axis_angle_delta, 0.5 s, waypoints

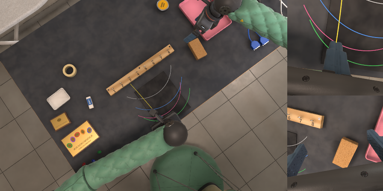R 682 -480 928, 19 30 -93, 30 -92 -24, 110. L 503 -130 844, 31 -5 -95, -16 -99 0, 0. Camera 542 -64 1815, 8 -9 -99, -68 -73 1

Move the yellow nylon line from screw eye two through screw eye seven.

right position: 0.0 0.0 0.0; rotation: 0.47 -0.48 0.74 0.1
left position: -1.2 -17.6 -0.8; rotation: 0.12 0.04 -0.99 3.5; gripper: 0.0
